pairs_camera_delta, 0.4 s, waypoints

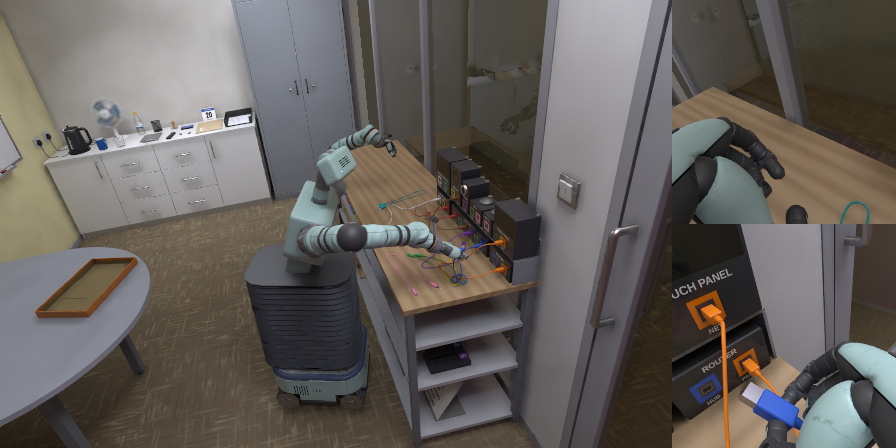R 446 106 1523, 58 19 79, 66 47 -59, 2, tips 14 28 90, 15 49 91, 5 38 53. L 295 -337 2082, 61 74 28, -23 51 -83, 15, tips 14 -20 91, 14 -59 92, 6 -36 62. Base. Camera 1013, -13 -86 -49

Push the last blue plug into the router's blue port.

R: position x=+27 y=-5 z=+23 rotation rx=-10.2 ry=+14.6 rz=+18.7 grip=-2 thumb thumb_x=+5 thumb_y=+29 thumb_z=-25 index index_x=+7 index_y=-27 index_z=-25 middle middle_x=+0 middle_y=+0 middle_z=+0 | L: position x=+0 y=+0 z=+1 rotation rx=-0.1 ry=+0.1 rz=+0.0 thumb thumb_x=+0 thumb_y=+0 thumb_z=+0 index index_x=+0 index_y=+0 index_z=+0 middle middle_x=+0 middle_y=+0 middle_z=-1 | base forward=+0 left=+0 turn_left=+0.0
